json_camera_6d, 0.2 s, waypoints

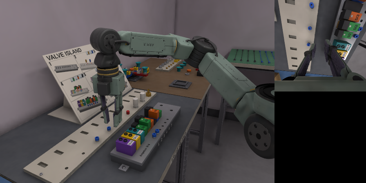R -81 86 658, 3 93 38, 96 8 -28, 26. Base. Camera 425, -2 -92 -38
{"arm": {"position": [-0.081, 0.086, 0.658], "rotation": [0.294, -0.368, 0.882, 0.955, 0.083, -0.284], "gripper": 0.026}, "base": [0.000, 0.000, 0.000]}

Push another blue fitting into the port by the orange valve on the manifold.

{"arm": {"position": [-0.136, 0.125, 0.671], "rotation": [0.303, -0.368, 0.879, 0.953, 0.105, -0.285], "gripper": 0.026}, "base": [0.000, 0.000, 0.000]}
